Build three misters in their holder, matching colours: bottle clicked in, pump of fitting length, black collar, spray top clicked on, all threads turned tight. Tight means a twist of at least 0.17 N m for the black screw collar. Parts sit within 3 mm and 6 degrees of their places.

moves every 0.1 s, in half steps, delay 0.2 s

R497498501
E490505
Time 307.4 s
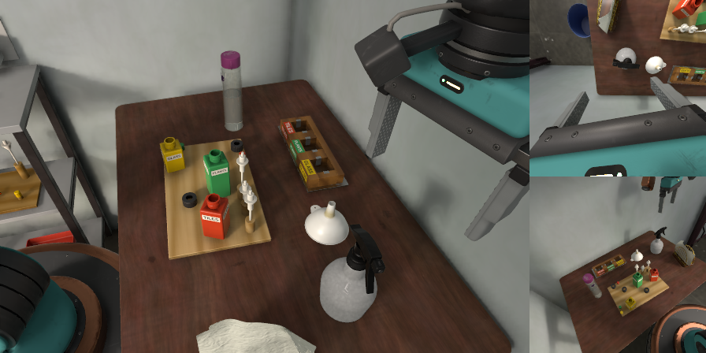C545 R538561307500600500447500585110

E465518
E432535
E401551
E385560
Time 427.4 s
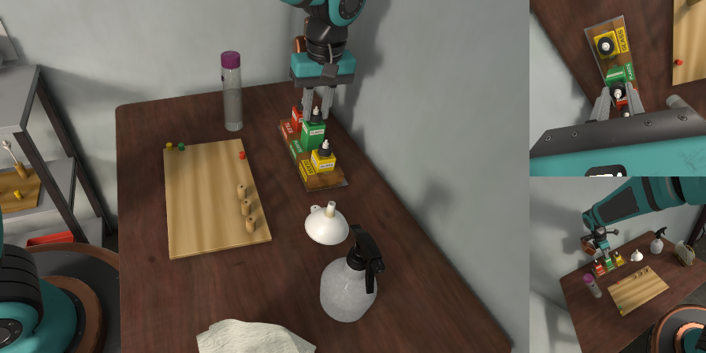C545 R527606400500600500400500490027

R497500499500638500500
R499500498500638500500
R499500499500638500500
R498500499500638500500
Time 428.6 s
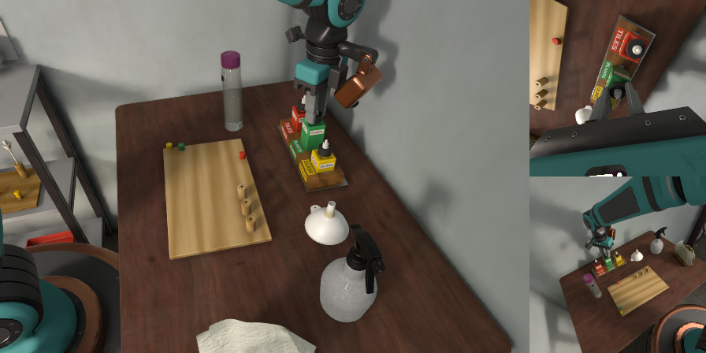C545 R527606400500600500571500570027

R498500499500626500500
R498498500500606500500
R498498500500574500500
R500498498500540500500
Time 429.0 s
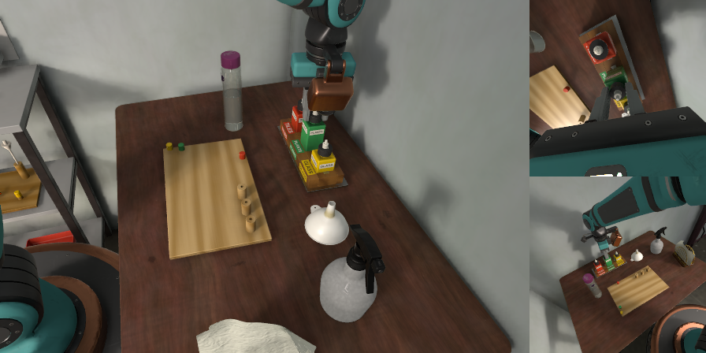C545 R527606400500600500600500498027

R499498498500516500500
hold
hold
R497498499500500500490
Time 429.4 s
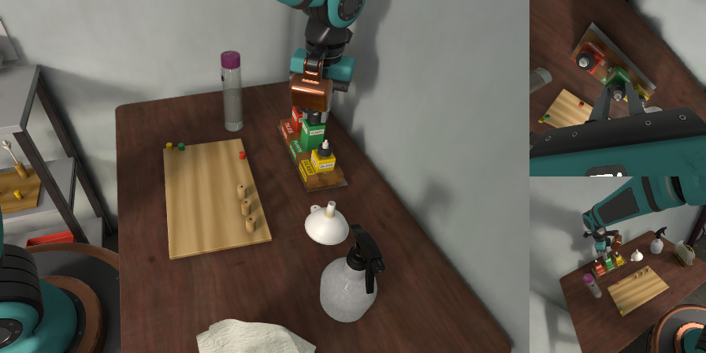C545 R527606400500600500594500466027

R497504499500500500490
R497508499500504500490
R499510498500520500500
R499510498500536500500
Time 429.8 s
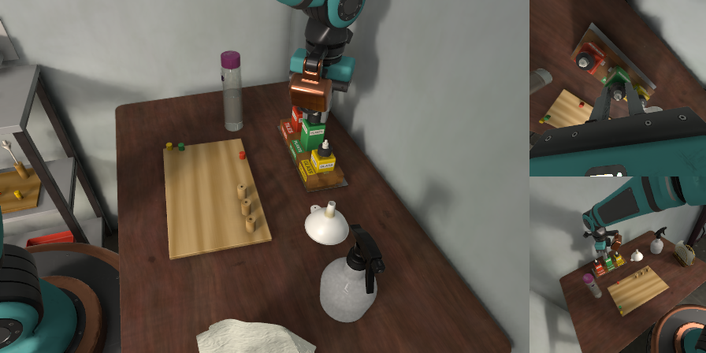C545 R527606400500600500594500465026

R499512498500534500500
hold
hold
hold
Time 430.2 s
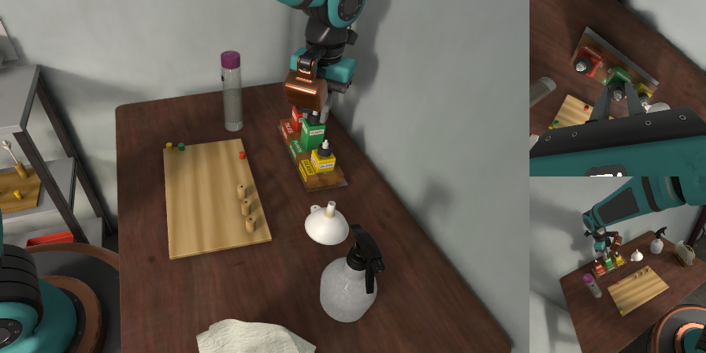C545 R527606400500600500588500453026

hold
R497506499500502500519
R497500499
R499498498500502500500
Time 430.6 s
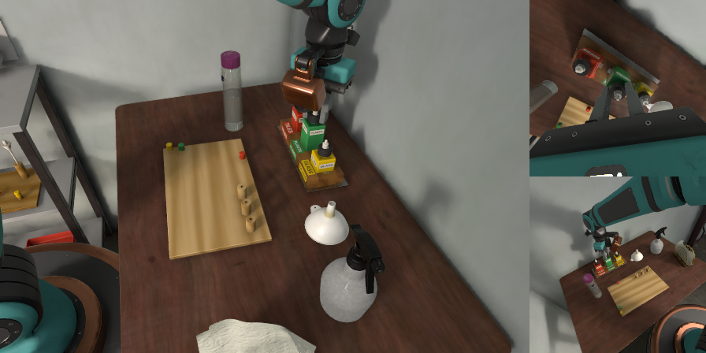C545 R527606400500600500587500450026

R499490498
R499478498
R497466499
R496448500500498500500
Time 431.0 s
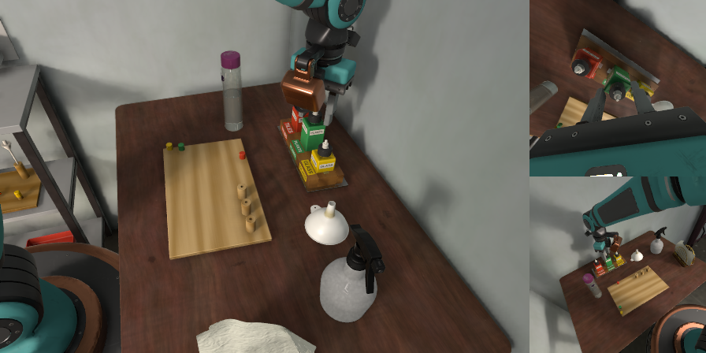C545 R527606400500600500586500449045

R488438500500494500500
R465444500500484500500
R437456499500472500500
R407476500500454500500
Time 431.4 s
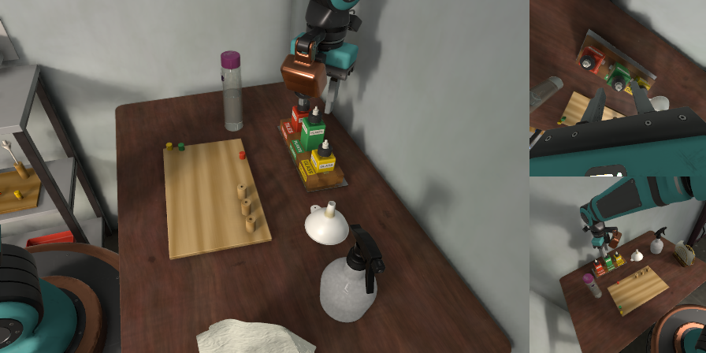C545 R526598400500600500587500451045

R389492500500440500500
R382506500500428500500
R383512499500422500500
R386516500500418500500
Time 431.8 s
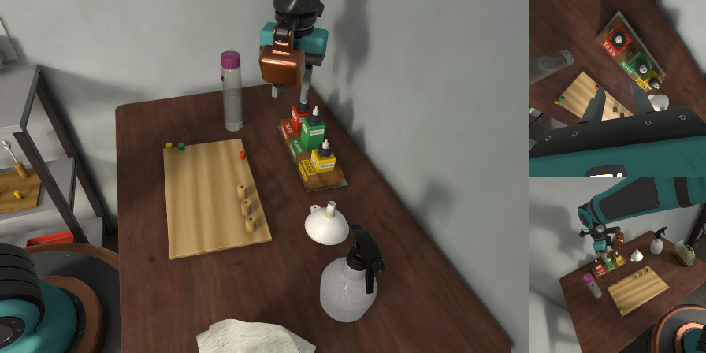C545 R511594400500600500597500477045

R390516500500416502500
R392518500500414502500
R394518501500412502500
R392518499502412501500
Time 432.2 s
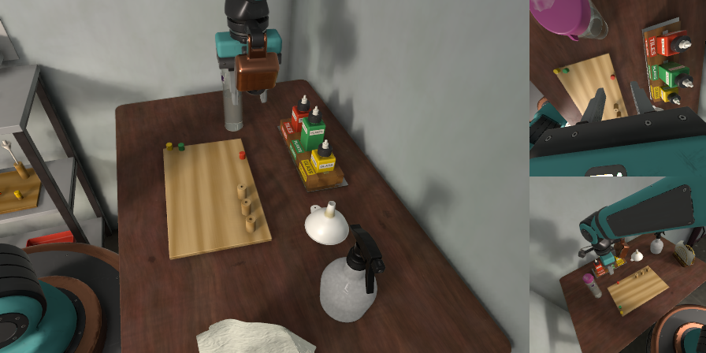C545 R491597400500600500597500526045

R393520500502414501500
R392524499502416501500
R391532500500418500500
R392542499500422500500
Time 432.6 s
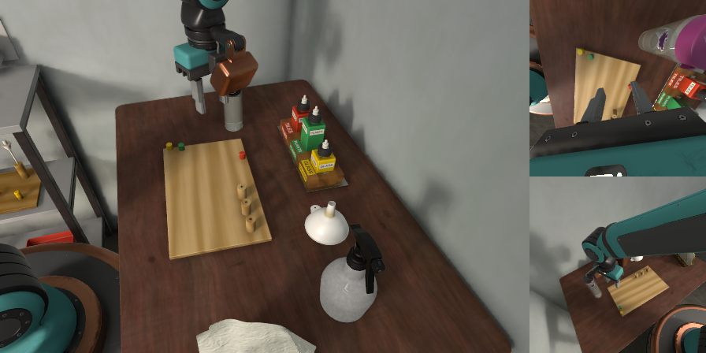C545 R473601401500600500571500571045

R400552498500430500500
R419562499501442502500
R442564499501456502500
R465556500501472502500
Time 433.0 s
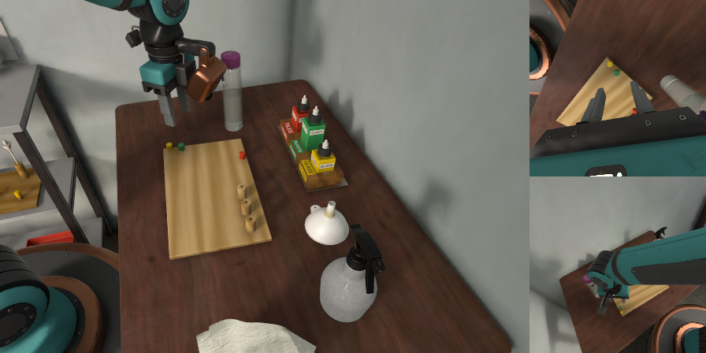C545 R455609401501600499532500595045

R481540498500484502500
R492522499
hold
hold
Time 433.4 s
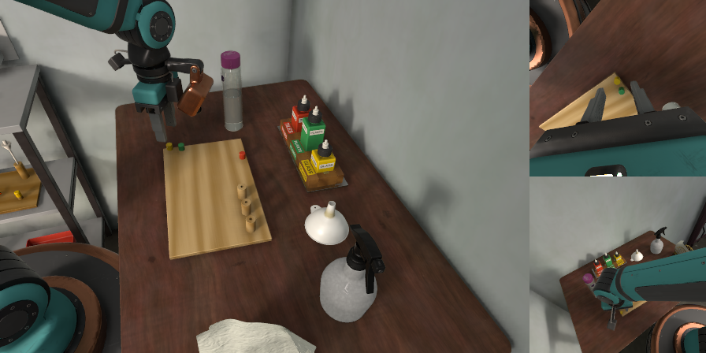C545 R449618401500600500515500599045

hold
R500510498500500500491
R500524498
R500538498
R500542498
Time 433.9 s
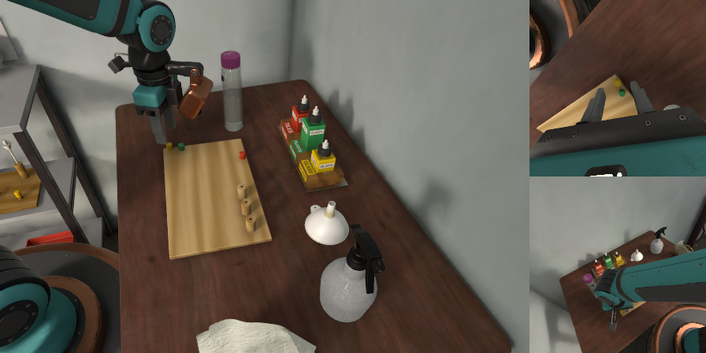C545 R449619401500600500515500599045

R500536498
R500524498
hold
hold
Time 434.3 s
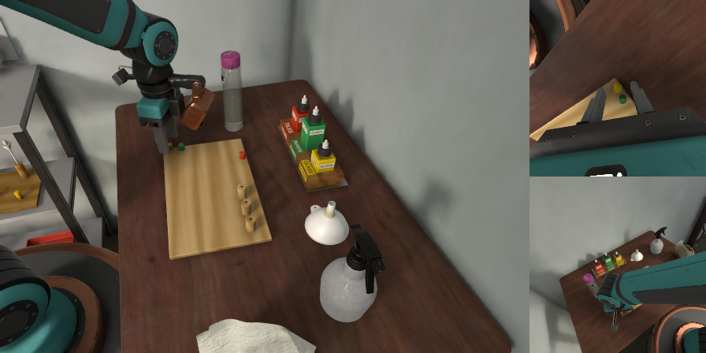C545 R449626400499600499515501599036

hold
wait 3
R498500498500500500464
hold
hold
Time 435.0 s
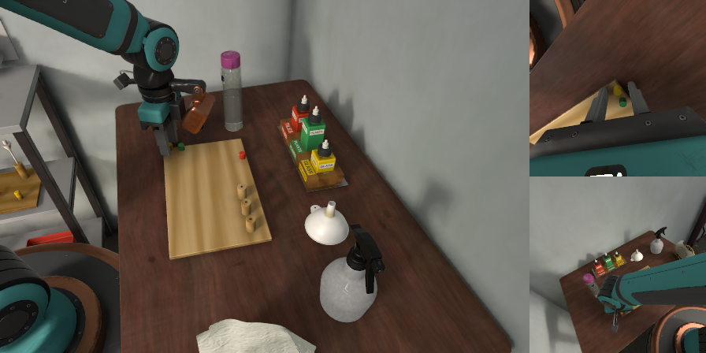C545 R449628401500600500515500599036

R500498500
hold
hold
R500490498
R500478498
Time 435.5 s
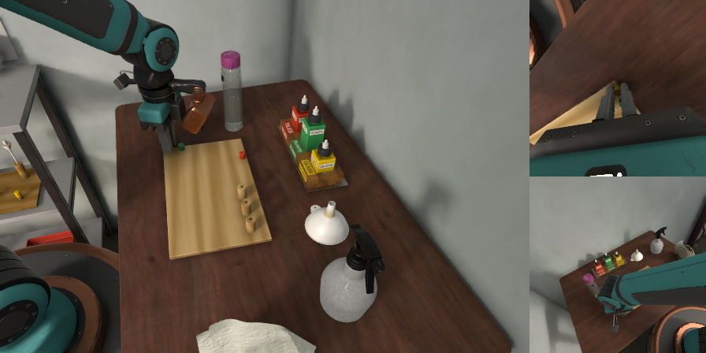C545 R449628401499600500515501599012

R513462494502498498500
R537446490
R568438484500496500500
R596440478500496500500
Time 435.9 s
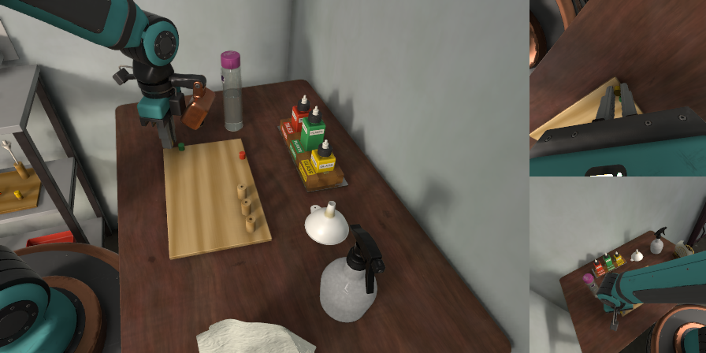C545 R450624400500600500514500599012

R616446474500494500500
R625452472500492498500
R629458470498490498500
R630462472498490498500
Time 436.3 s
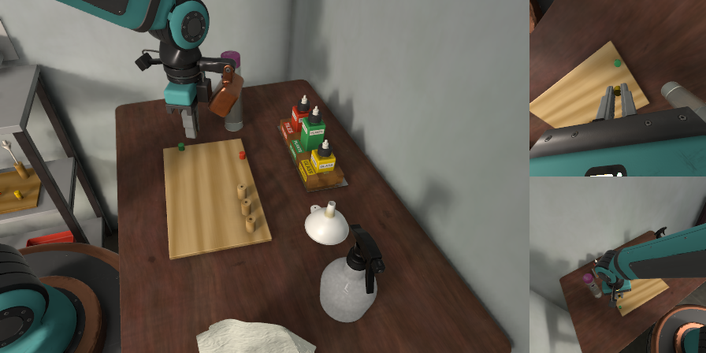C545 R464615397499600501512500599012

R630464472500490498500
R630464470500490498500
R630464470500490498500
R631466470498492498500
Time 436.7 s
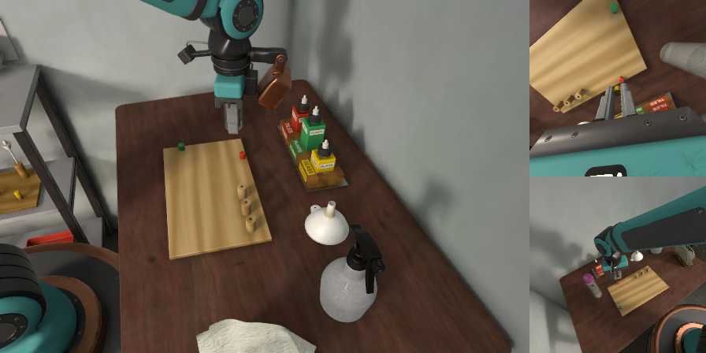C545 R489608392499600500506500600012

R631470472498492498500
R631472471500492500500
R622480475500492500500
R606492476
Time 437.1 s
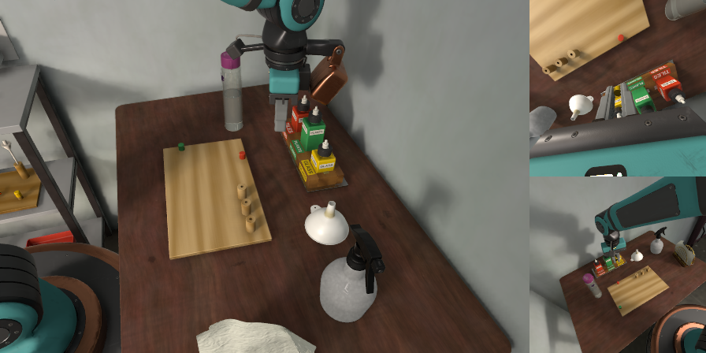C545 R512602387500600500500500600012

R580504481
R550512487500498498500
R524514495
R508508498
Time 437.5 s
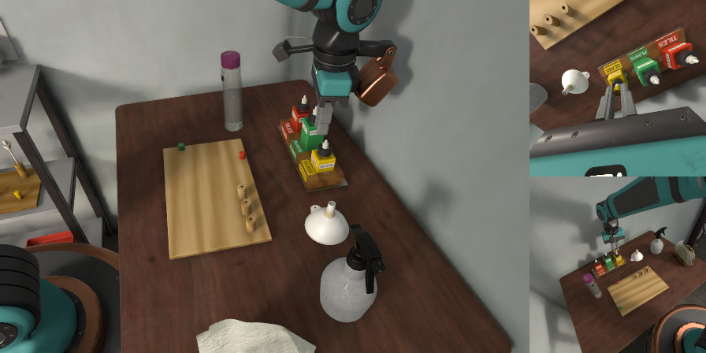C545 R529602383499600500498500600012

hold
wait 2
R498504500
R496512500
R498516500
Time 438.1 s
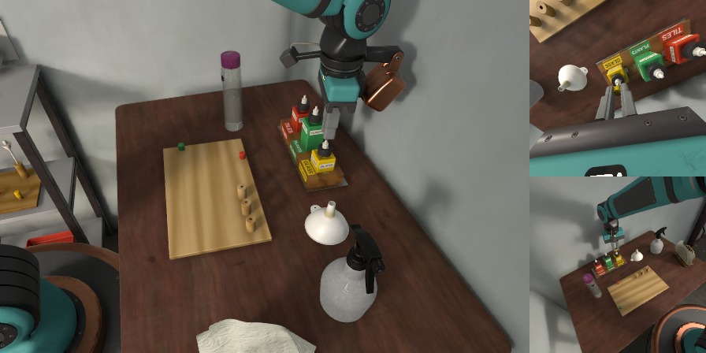C545 R532603383500600500497500600012

R498516500
R498514500
R498514500
R498518500
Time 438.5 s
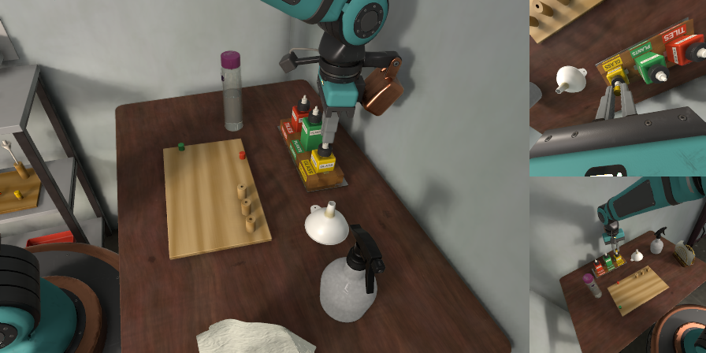C545 R531606383500600500497500600012

R498522500
R498524498
R498532498
R498534498
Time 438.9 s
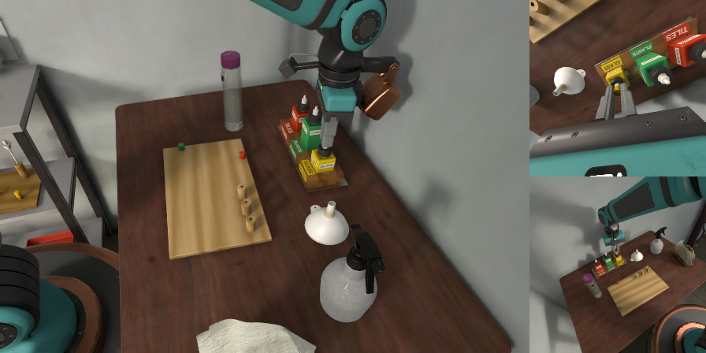C545 R531608383500600500497500600012

R498536498
hold
hold
R498522498
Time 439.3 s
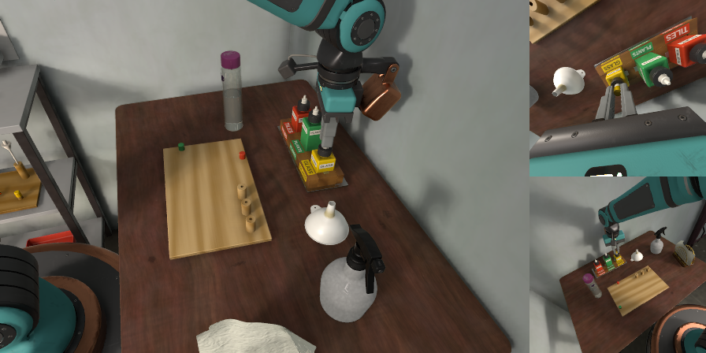C545 R531608383500600500497500600012

R498508498
R498500498
R498496498
R498494498
hold
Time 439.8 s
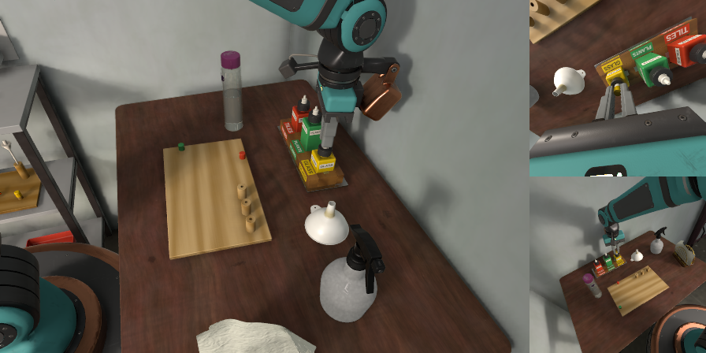C545 R531608383499600500497500600012

hold
R498494498500500498524
hold
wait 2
R500496500
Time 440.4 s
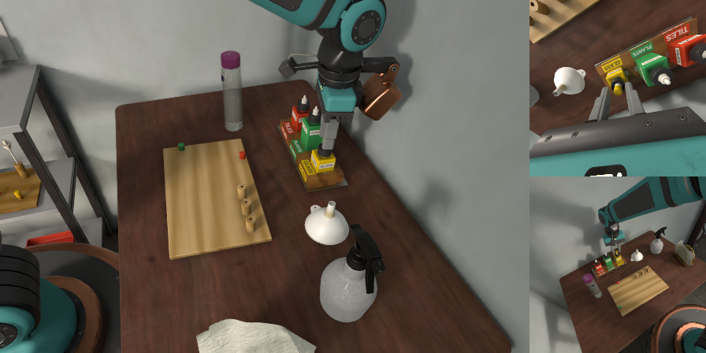C545 R531608383500600500497500600036

R500486500
R496474500
R484464504
R466462509500498500500
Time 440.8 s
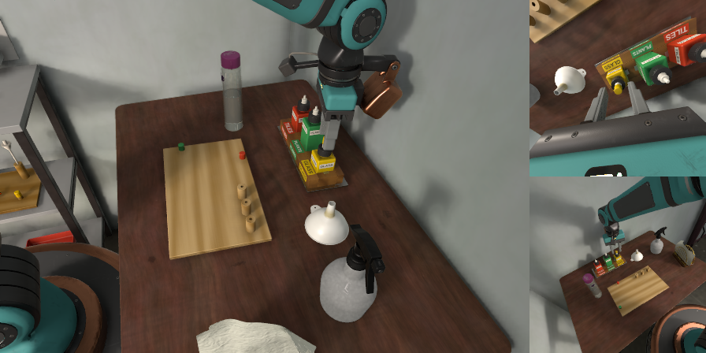C545 R531607383500600500497500600036

R435478518
R407498525500496500500
R383520530500494500500
R373534533500492500500
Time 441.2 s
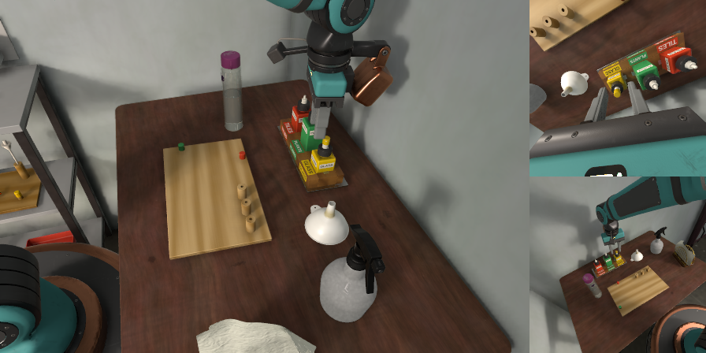C545 R524602385500600500496500600036

R372546533500490500500
R378552530500492502500
R398554524500494502500
R422552519500496502500
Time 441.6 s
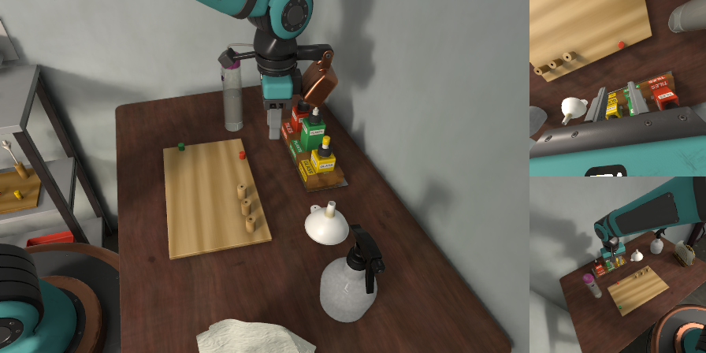C545 R503608391501600500491500600036

R451544511
R473534507502498500500
R488518503
R494508499
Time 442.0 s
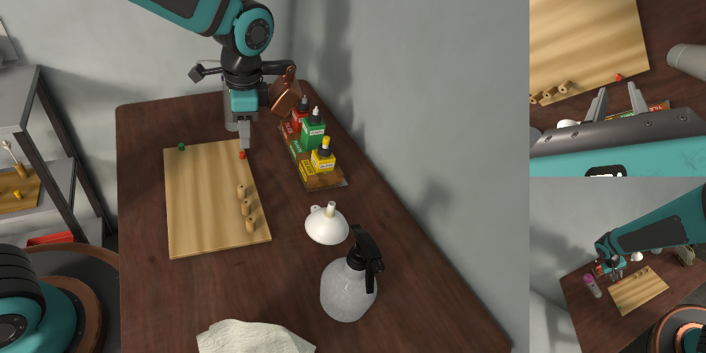C545 R491617394500600499489501599036

hold
hold
hold
R500510500
R500524500
